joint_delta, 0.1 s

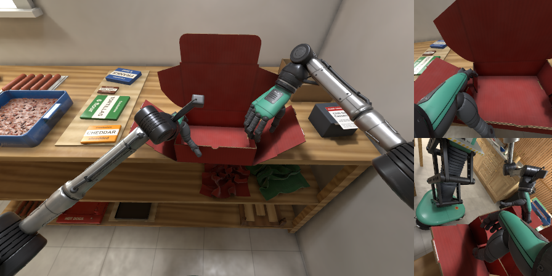R joints 67 24 -48 58 90 -108 -95, 516 -152 941, -3 -1 -100, -59 81 1, 53, tips 15 13 125, 21 80 125, 5 81 124, -12 82 122, -27 84 110. L joints 32 31 -41 114 17 -77 80, 514 68 916, 14 -43 -89, -93 -38 4, 96, tips 15 36 106, 18 -125 110, 3 -131 107, -12 -131 105, -31 -125 84. Torso joints 290. Base. Head 3 43. Camera 114 4 1345, 68 3 -73, 5 -100 0

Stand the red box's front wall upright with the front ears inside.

R497498493497490507498504t500500500i500502500m499504503r500500500l500500500 L485489475501413514537500t500500500i499498498m502501501r500500500l500500500 B500500500
